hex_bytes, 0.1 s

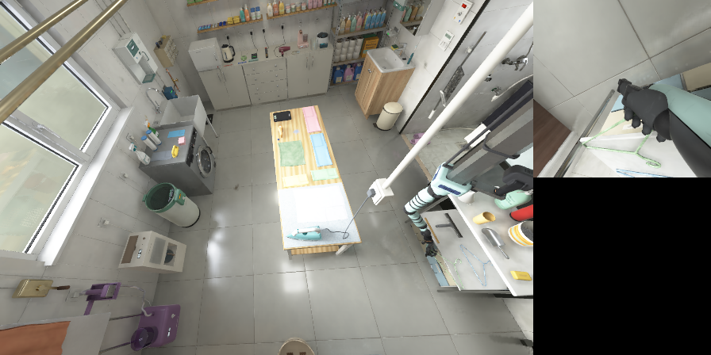R 1304 2018 260, 41 -4 -91, 1 100 -3, 0, tips 56 99 78, 23 66 94, 5 67 100, -13 64 95, -31 58 84. Base. Camera 2382, -12 84 52, 99 14 0

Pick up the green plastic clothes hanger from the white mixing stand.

80280E8037D87FE7F8FFF800800800800800800800800800800800800800800800800800800
